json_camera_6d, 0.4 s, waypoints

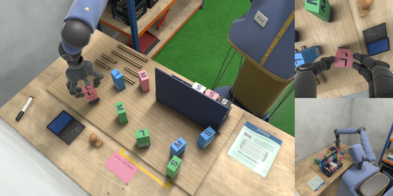R -260 -44 1058, 1 46 89, -87 43 -21, 49, tips 0 -36 176, 15 35 178, -15 35 178. Base. Camera 1916, -5 -51 -86
{"arm": {"position": [-0.260, -0.044, 1.058], "rotation": [0.485, 0.775, -0.406, -0.875, 0.435, -0.214], "gripper": 0.049, "thumb": [0.000, -0.036, 0.176], "index": [0.015, 0.035, 0.178], "middle": [-0.015, 0.035, 0.178]}, "base": [0.000, 0.000, 0.000]}

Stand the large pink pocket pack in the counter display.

{"arm": {"position": [-0.208, -0.076, 0.972], "rotation": [0.657, 0.670, -0.345, -0.754, 0.583, -0.304], "gripper": 0.034, "thumb": [0.000, -0.028, 0.175], "index": [0.015, 0.030, 0.177], "middle": [-0.015, 0.028, 0.176]}, "base": [0.000, 0.000, 0.000]}
